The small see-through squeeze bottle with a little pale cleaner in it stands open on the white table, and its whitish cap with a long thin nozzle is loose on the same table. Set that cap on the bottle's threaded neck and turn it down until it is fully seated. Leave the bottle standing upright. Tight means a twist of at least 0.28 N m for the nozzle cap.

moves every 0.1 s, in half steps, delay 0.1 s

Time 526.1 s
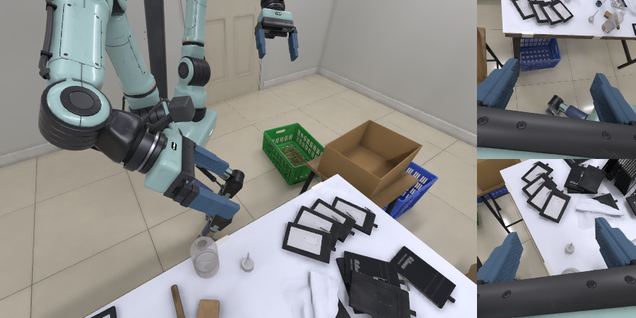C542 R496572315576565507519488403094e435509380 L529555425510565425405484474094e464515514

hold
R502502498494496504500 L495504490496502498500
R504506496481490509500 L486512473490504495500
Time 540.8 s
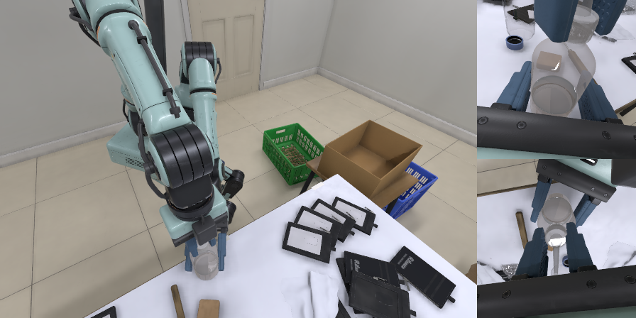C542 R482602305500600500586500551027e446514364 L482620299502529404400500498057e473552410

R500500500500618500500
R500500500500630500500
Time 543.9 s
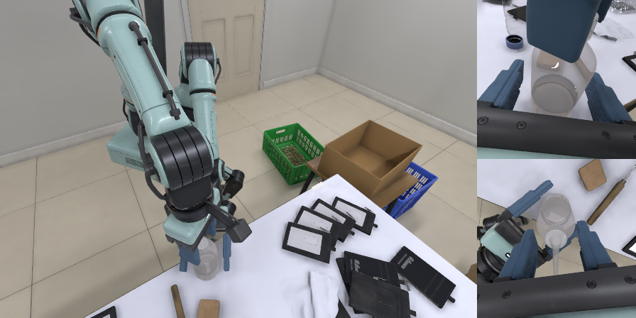C542 R482603305500600500461500408052e446514363 L482621299502529404400501498080e473552410

R502482500 L501496514
R502462500 L500492532
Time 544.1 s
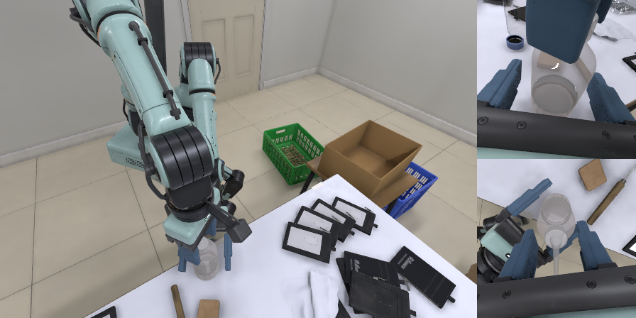C542 R482603305500600500461500408052e446514363 L482621300502529404400501498085e472552410

R500436500498500498500 L499488554
R500416500496500496500 L498484572
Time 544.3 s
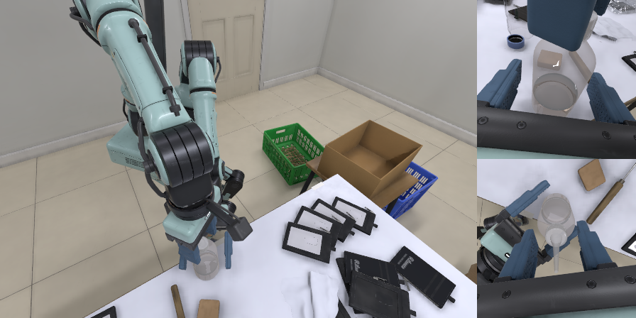C542 R482599305500600500461500408052e446514365 L482620302502529404400501498085e473549411

R500402498488500493500 L497478580
R500398500481498489500 L495472582
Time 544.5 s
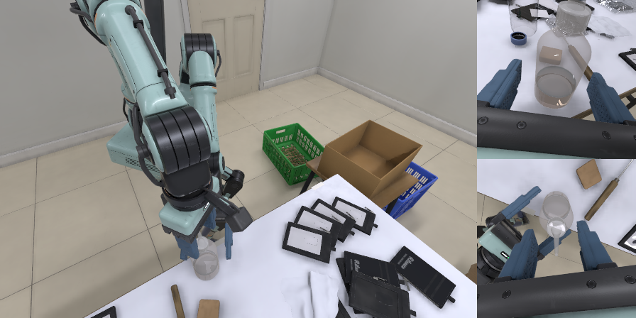C542 R482594305501600499460499408052e446513367 L482619307502529404400501498085e473547413

R496400508473500486500 L495466580
R491406515467500484500 L497462578
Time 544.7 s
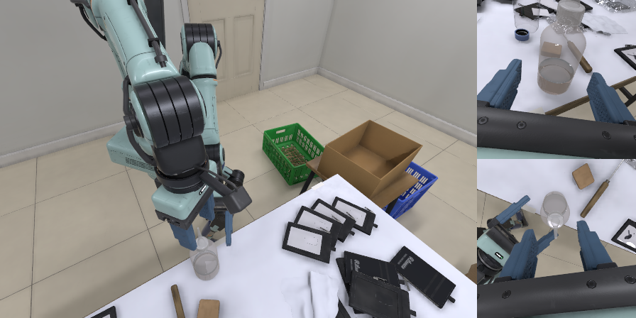C542 R482586305503600495461496408052e445511372 L482617314502529404400501498085e473542416

R489422521467500484500 L498466566
R489442519469500484500 L499474550
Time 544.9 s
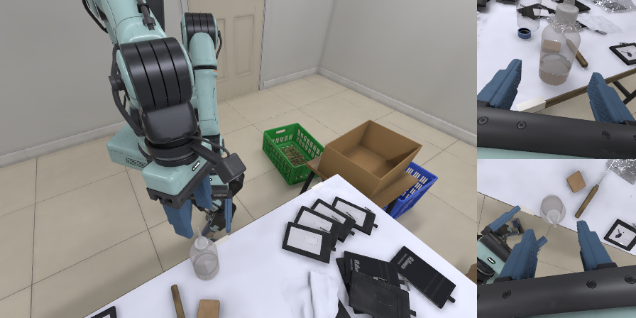C542 R482578305507599486460490409052e443509380 L482614320502529404400501498085e474537420

R493466514481500489500 L498484528
hold
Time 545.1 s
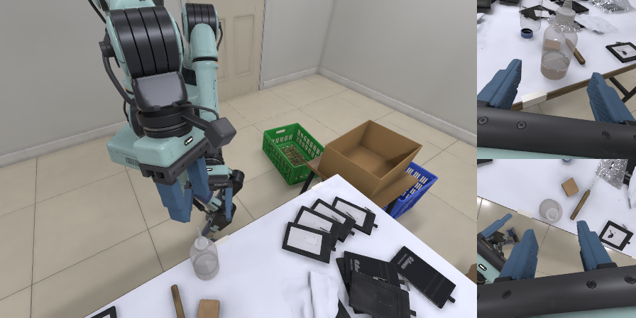C542 R481572307512596476460483410052e441507388 L482612325502529404400501498085e474533424

hold
hold
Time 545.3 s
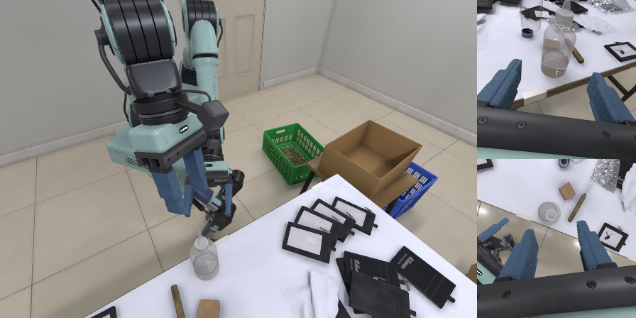C542 R480570308514595472459480411052e440507392 L482611327502529404400501498085e474532425

hold
hold
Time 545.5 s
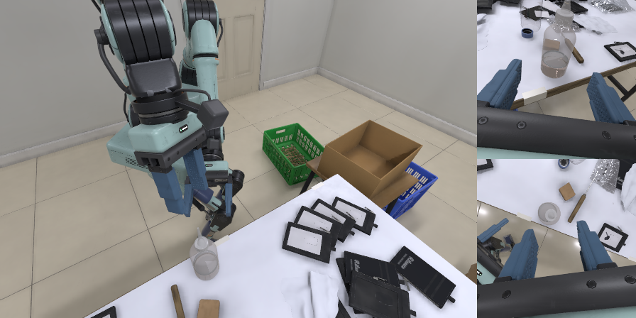C542 R480570308514595472459480411052e440507392 L482611327502529404400501498085e474532425

hold
hold
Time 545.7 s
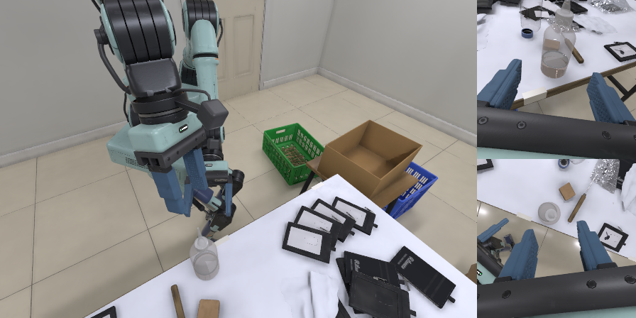C542 R480570308514595472459480411052e440507392 L482611327502529404400501498085e474532425

hold
hold
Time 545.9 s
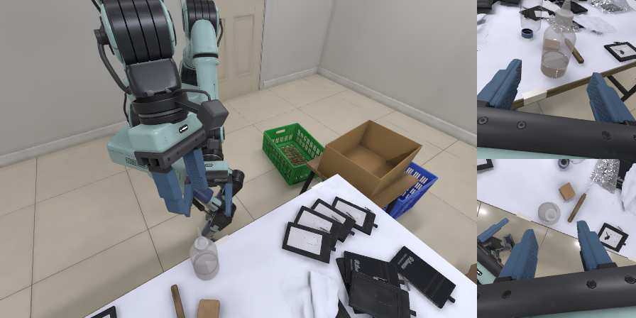C542 R480570308514595472459480411052e440507392 L482611327502529404400501498085e474532425

hold
hold
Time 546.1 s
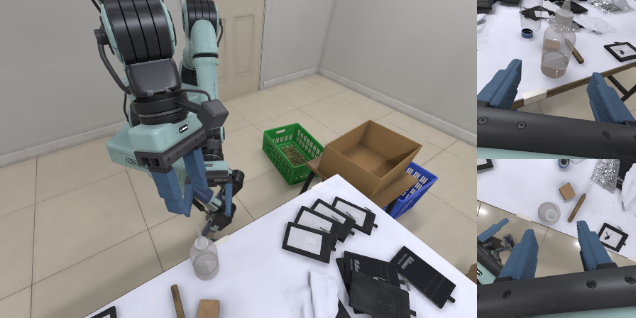C542 R480570308514595472459480411052e440507392 L482610327502529404400501498085e474532425

done
